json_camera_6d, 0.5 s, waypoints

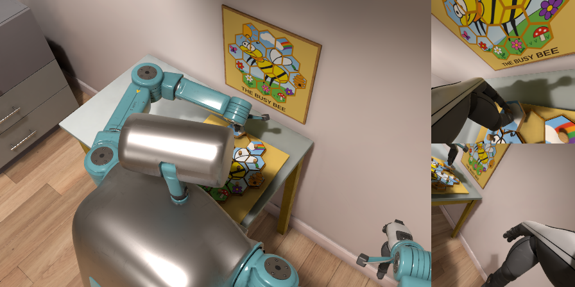R 406 260 918, 5 59 80, 39 -75 53, 96, tips 15 -12 123, 21 106 124, 4 106 125. L 70 -62 1321, 6 59 80, 19 78 -59, 2, tips 16 -34 124, 17 -56 126, 7 -45 63. Base. Camera 1104, -5 -60 -80
{"right": {"position": [0.406, 0.260, 0.918], "rotation": [-0.919, -0.285, 0.273, 0.391, -0.752, 0.530], "gripper": 0.096, "thumb": [0.015, -0.012, 0.123], "index": [0.021, 0.106, 0.124], "middle": [0.004, 0.106, 0.125]}, "left": {"position": [0.070, -0.062, 1.321], "rotation": [0.979, -0.190, 0.071, 0.195, 0.781, -0.593], "gripper": 0.002, "thumb": [0.016, -0.034, 0.124], "index": [0.017, -0.056, 0.126], "middle": [0.007, -0.045, 0.063]}, "base": [0.000, 0.000, 0.000]}

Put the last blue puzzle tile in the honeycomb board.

{"right": {"position": [0.406, 0.260, 0.918], "rotation": [-0.919, -0.286, 0.272, 0.391, -0.753, 0.529], "gripper": 0.096, "thumb": [0.015, -0.012, 0.123], "index": [0.021, 0.106, 0.124], "middle": [0.004, 0.106, 0.125]}, "left": {"position": [0.087, -0.040, 1.313], "rotation": [0.881, -0.408, 0.240, 0.470, 0.695, -0.544], "gripper": 0.000, "thumb": [0.017, -0.044, 0.121], "index": [0.018, -0.044, 0.122], "middle": [0.007, -0.045, 0.063]}, "base": [0.000, 0.000, 0.000]}
